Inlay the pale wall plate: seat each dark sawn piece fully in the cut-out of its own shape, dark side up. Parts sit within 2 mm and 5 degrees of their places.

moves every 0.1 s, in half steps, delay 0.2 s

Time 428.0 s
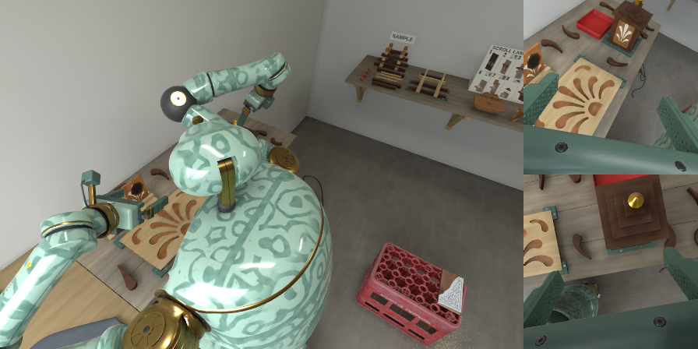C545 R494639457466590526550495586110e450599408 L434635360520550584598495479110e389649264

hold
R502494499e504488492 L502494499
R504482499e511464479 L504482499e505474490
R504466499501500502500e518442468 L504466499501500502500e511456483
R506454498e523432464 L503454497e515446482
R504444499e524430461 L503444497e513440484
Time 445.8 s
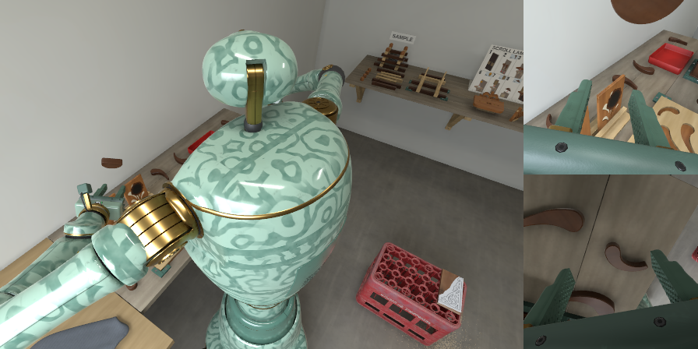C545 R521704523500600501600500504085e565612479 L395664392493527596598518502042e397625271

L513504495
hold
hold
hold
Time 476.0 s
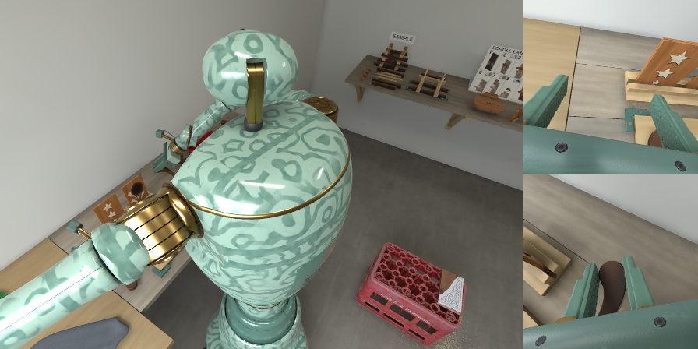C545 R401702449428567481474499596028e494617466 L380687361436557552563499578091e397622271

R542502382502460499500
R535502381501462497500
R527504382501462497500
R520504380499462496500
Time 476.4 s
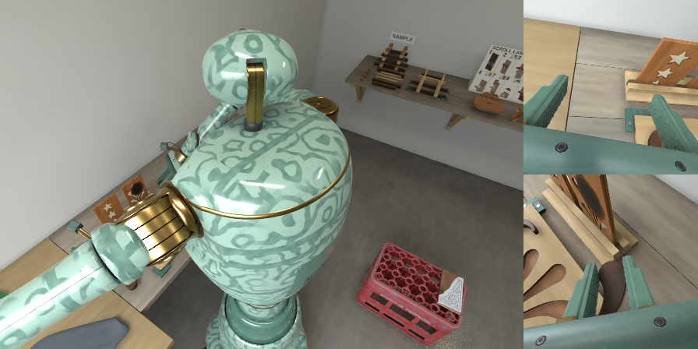C545 R411701426435567464449497586028e496615467 L380687361436557552563499578091e397622271

R514504380499462496500
R510506381497462497500
R504510383497464497500e442504434
R500516396497470497500e447510430
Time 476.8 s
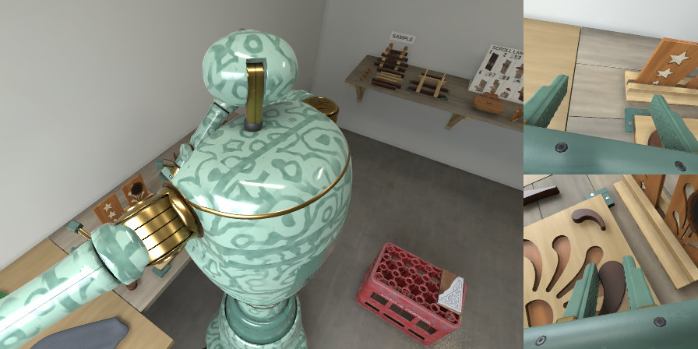C545 R415701401448568447427498569028e487614460 L380687361436557552563499578091e397622271

R496520412497476499500e457516435
R497522439497482499500
R498522465497490499500
R499512485
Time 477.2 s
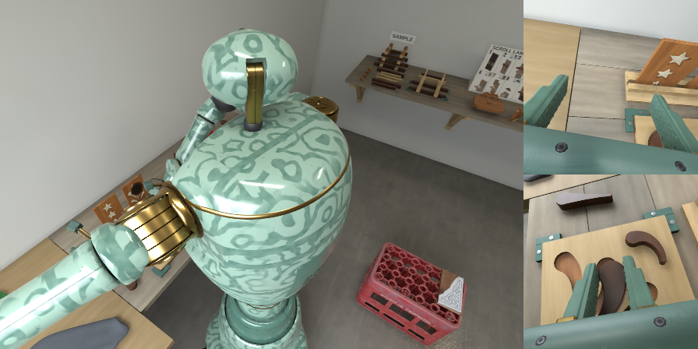C545 R415705379463567436414501550028e476616446 L380687361436557552563499578091e397622271

hold
hold
hold
hold
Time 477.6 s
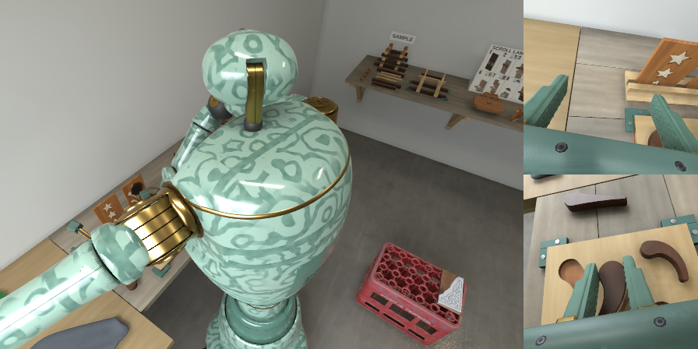C545 R415708374466566433411502546028e474619441 L380687361436557552563499578091e397622271

R499506503501502502500
R498510505501504502500
R499512504
R501512502
R499514498500498500500
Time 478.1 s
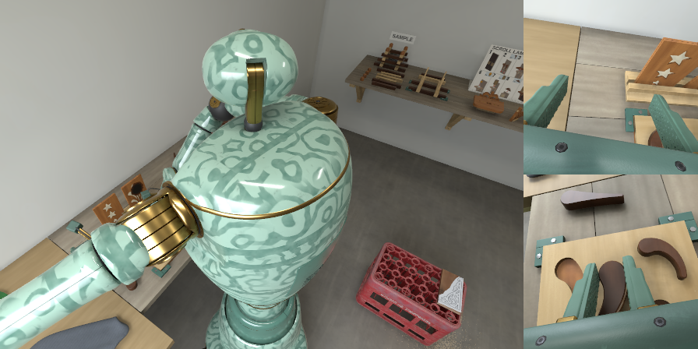C545 R415709375465566434412501548028e474620442 L380687361436557552563499578091e397622271

R501516496500496500500
R501516497
R502514499
R500508500
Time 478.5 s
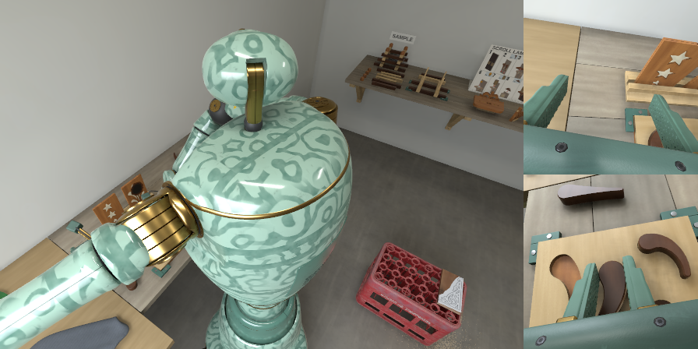C545 R415712374466566433411501546028e474623441 L380687361436557552563499578091e397622271

hold
hold
R500504500500500500510
R500504500502500499508
R500502500
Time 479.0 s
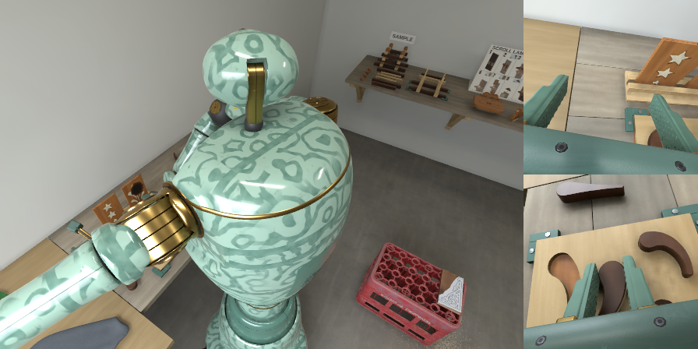C545 R415713375466566433411501547028e474624440 L380687361436557552563499578091e397622271

R502496499500500500500
R502488499
R502478499
R503468501
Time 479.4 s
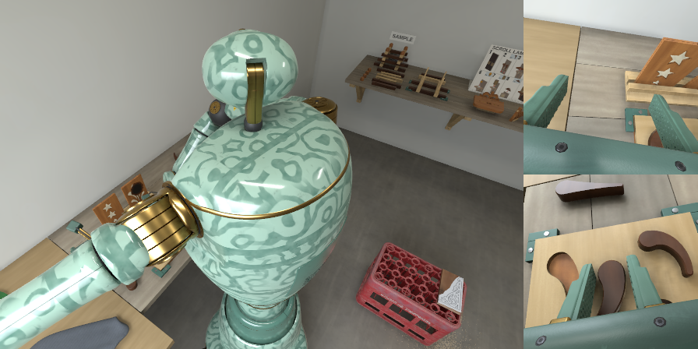C545 R415713375466566433411501547036e474624440 L380687361436557552563499578091e397622271

R505460502504498499500
R512444509509500495500
R520428514516506490540
R527414522516512492540
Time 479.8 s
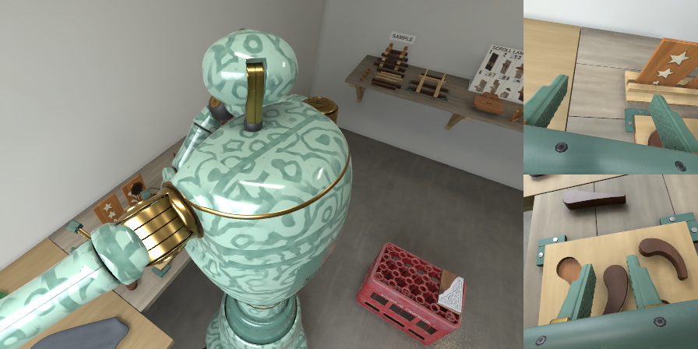C545 R415707375466567434411501546036e474618442 L380687361436557552563499578091e397622271

R529404526513516495540
R525396527504518501500
R520392527498516505500
R520392525492514507500
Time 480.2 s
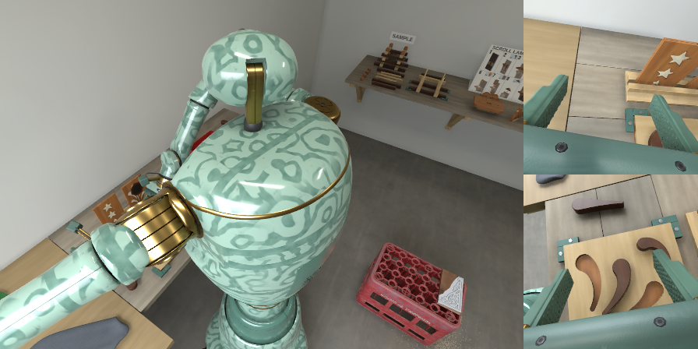C545 R420690379465575444415500553090e474594443 L380687361436557552563499578091e397622271

R517392524488514509500 L503498501
R516390522486512507500 L512498510
R516390522484508508500 L523498523500502500500
R516390522484504510500 L538506539
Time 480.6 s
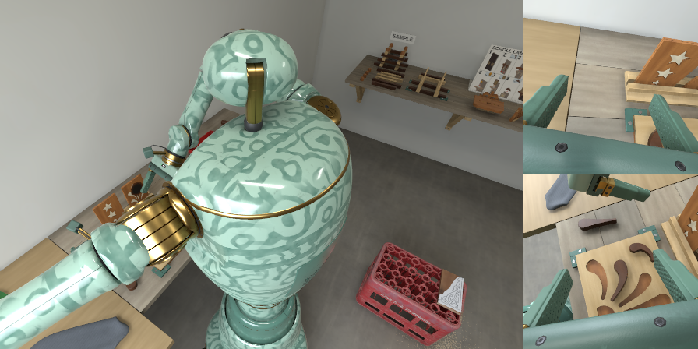C545 R424667385455571445422499562090e485578451 L380687361436557552563499578091e397622271

R515392524486504509500 L550514556500502500504
R516402522488502507500 L560520572500504500500
R515418518491500505500 L567520578500504500500e493580586
R512438515493500505500e543468501 L570520581500506500500
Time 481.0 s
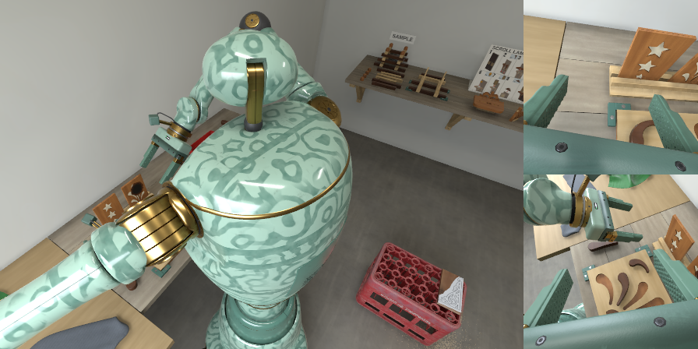C545 R427644390448562441425500566090e500566459 L388688369437557553564499577092e395630278

R508458510 L569518583500506500500
R504480505 L571518583500506500500
R503494501 L571516583500508500500
L573514582500508500500
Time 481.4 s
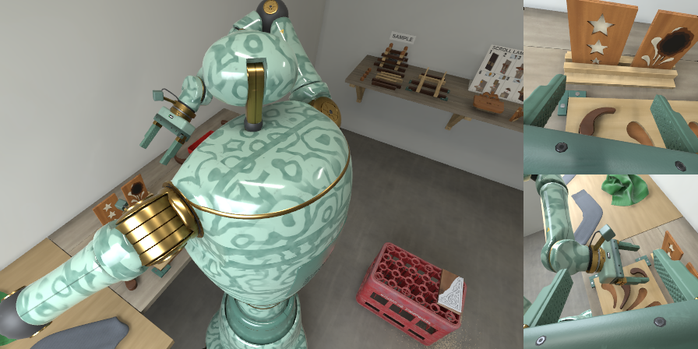C545 R430631393446557438425501567090e510559459 L401692386439557555567499575095e395647296

L573512582500508500500
L576512579500510500500e538540586
L577510576502510499500
L579508576502510499500
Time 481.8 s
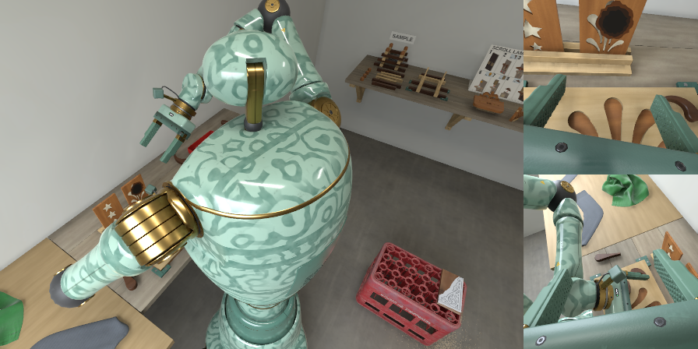C545 R430630393446557438425501566090e511558459 L417695404442557558570499571095e403660315

L582508574499512498500
L584508572499512498500
L585508569500512500500
L590508565500512500500e554504572
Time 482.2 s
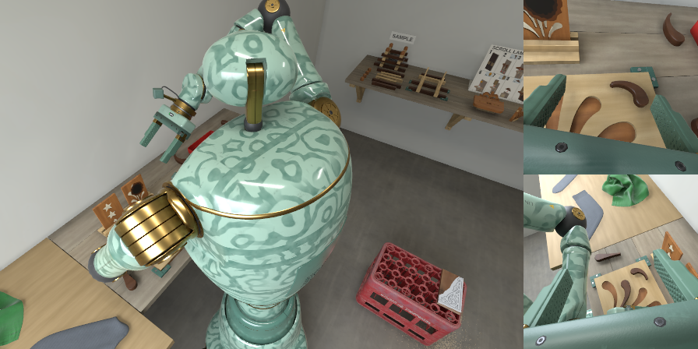C545 R430630393446557438425501566090e511558459 L433697420446557562575499566095e413667332

L590508561500512500500
L582506551502512499500
L573506542502510499500
L553506529499508498500
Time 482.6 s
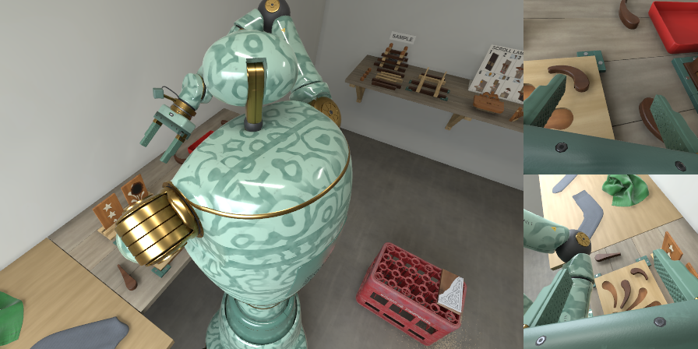C545 R430630393446557438425501566090e511558459 L452699434451557566580500560095e425669348

L535506521
L517502511
L505500502
hold
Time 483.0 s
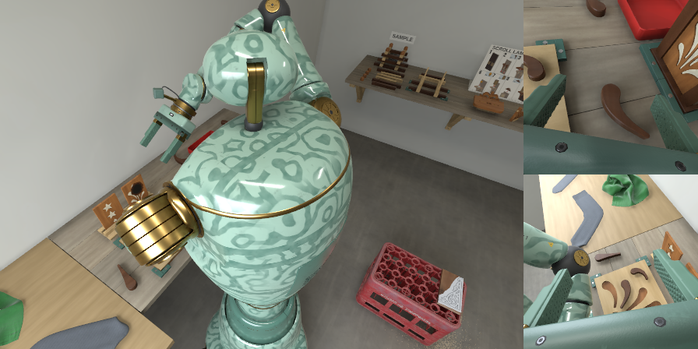C545 R430630393446557438425501566090e511558459 L464700441455557569583499555095e434668355

hold
L495508508500500500460
L489518517500498500460
L482528526500498500460
